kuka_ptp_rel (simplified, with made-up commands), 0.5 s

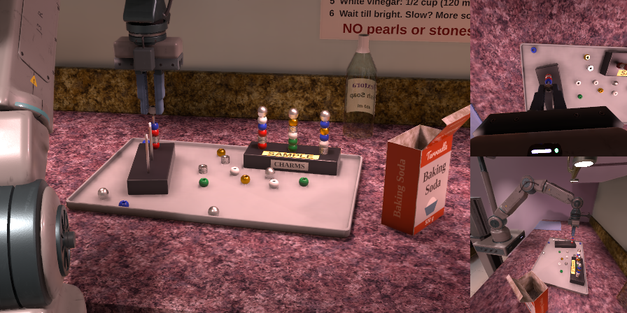R joints -16 42 -24 74 17 67 -11, 668 23 113, 0 0 -100, 4 -100 0, 15. Torso joints 544. Base. Camera -440 -298 494, 91 14 -39, 15 -99 -1

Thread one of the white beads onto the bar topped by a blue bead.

PTP_REL {A1 0.13, A2 0.98, A3 0.44, A4 1.16, A5 0.29, A6 -2.05, A7 -0.22}
GRIP(27.5)
